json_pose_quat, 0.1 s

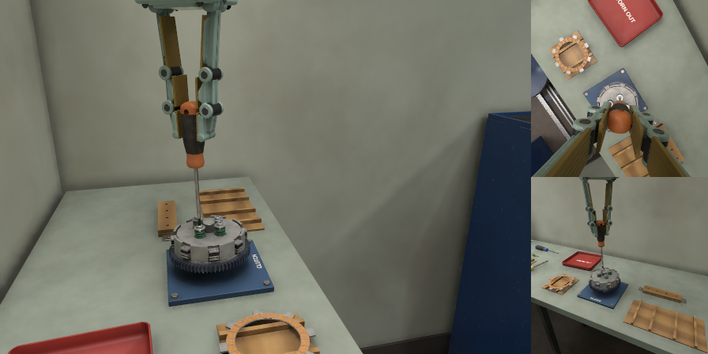R 798 12 271, 1 1 -100, 100 0 1, 31. Base. Camera 429 524 395, 42 -85 -32, -90 -44 0
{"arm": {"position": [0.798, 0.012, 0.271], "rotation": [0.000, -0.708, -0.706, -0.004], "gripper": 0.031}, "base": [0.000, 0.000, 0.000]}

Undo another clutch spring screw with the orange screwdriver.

{"arm": {"position": [0.796, 0.011, 0.269], "rotation": [0.002, -0.571, -0.821, 0.000], "gripper": 0.021}}
